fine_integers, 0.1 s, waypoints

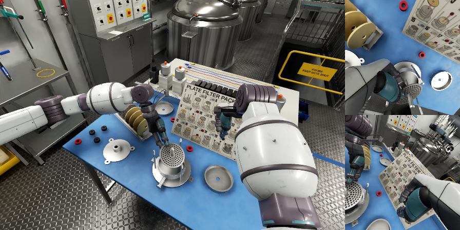R 757 -430 252, -9 -6 -99, 86 50 -11, 14, tips 22 40 153, 30 75 155, 6 76 154. L 659 -227 142, -49 -81 -31, -16 -27 95, 0, tips 21 -49 153, 29 -67 154, 6 -66 154. Base. Camera 243 -471 773, 65 34 -68, 48 -88 2
75698,-43024,25239,-15431,-26768,1459,1448,2176,4042,15325,2964,7501,15456,586,7559,15421,65930,-22712,14187,18383,-5104,-3676,0,2088,-4860,15303,2927,-6740,15397,568,-6571,15393,0,0,0

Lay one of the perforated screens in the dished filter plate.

75731,-43023,25186,-15432,-26769,1449,1453,2163,4049,15327,2961,7558,15478,589,7569,15419,65937,-22705,11428,20706,-5760,-3140,22,2112,-6582,14688,2906,-5777,15023,625,-5902,15080,-36,33,-1
